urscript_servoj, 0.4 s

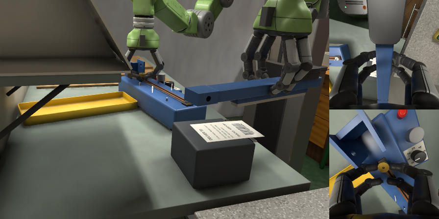R joints -21 18 21 77 119 151 -10, 532 -20 72, 2 3 -100, -86 51 0, 19, tips 18 -18 131, 18 17 131, -18 13 130, -18 -13 130. L joints 26 -7 82 39 117 151 1, 483 396 160, 0 0 -100, 1 100 0, 29, tips 18 22 146, 18 -23 146, -18 -23 146, -18 22 146. Torso joints 819. Base. Camera 926 731 292, -50 -79 -35, -85 52 5
servoj([-0.3632, 0.3124, 0.3616, 1.3382, 2.0767, 2.6273, -0.1790]) # right
rq_move(216) # right
set_thumb([0.018, -0.018, 0.131]) # right
set_index([0.018, 0.017, 0.131]) # right
set_middle([-0.018, 0.013, 0.130]) # right
set_ring([-0.018, -0.013, 0.130]) # right
servoj([0.4588, -0.1187, 1.4357, 0.6750, 2.0495, 2.6364, 0.0111]) # left
rq_move(197) # left
set_thumb([0.018, 0.022, 0.146]) # left
set_index([0.018, -0.023, 0.146]) # left
set_middle([-0.018, -0.023, 0.146]) # left
set_ring([-0.018, 0.022, 0.146]) # left
set_torso([0.819])
set_base([0.000, 0.000, 0.0000])

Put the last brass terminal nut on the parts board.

servoj([-0.3717, 0.2073, 0.5447, 1.2386, 2.0865, 2.6305, -0.9461]) # right
rq_move(252) # right
set_thumb([0.018, -0.010, 0.127]) # right
set_index([0.018, 0.006, 0.126]) # right
set_middle([-0.018, 0.004, 0.125]) # right
set_ring([-0.018, -0.003, 0.125]) # right
servoj([0.4588, -0.1205, 1.4406, 0.6738, 2.0476, 2.6390, 0.0090]) # left
rq_move(226) # left
set_thumb([0.018, -0.011, 0.129]) # left
set_index([0.019, 0.022, 0.119]) # left
set_middle([-0.017, 0.023, 0.118]) # left
set_ring([-0.017, -0.024, 0.117]) # left
set_base([0.000, 0.000, 0.0001])
